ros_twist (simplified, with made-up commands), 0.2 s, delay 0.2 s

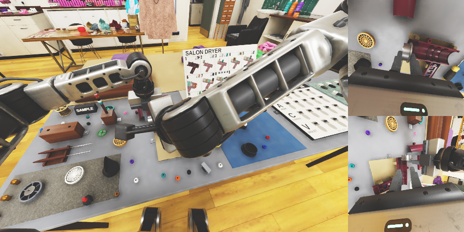R 339 56 190, 61 35 -71, 61 35 71, 22. L 442 108 104, 0 0 -100, 26 -97 0, 21. Base. Head 1 47. Camera 120 2 456, 68 2 -73, 2 -100 0

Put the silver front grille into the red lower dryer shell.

right_twist: {linear: {x: 0.000, y: 0.000, z: 0.000}, angular: {x: 0.00, y: 0.00, z: 0.00}}
right_gripper: {position: 0.022}
left_twist: {linear: {x: 0.000, y: 0.001, z: -0.055}, angular: {x: 0.00, y: 0.00, z: 0.00}}
left_gripper: {position: 0.013}
cmd_vel: {linear: {x: 0.000, y: 0.000}, angular: {z: 0.00}}
head: {pan: 0.00, tilt: 0.00}
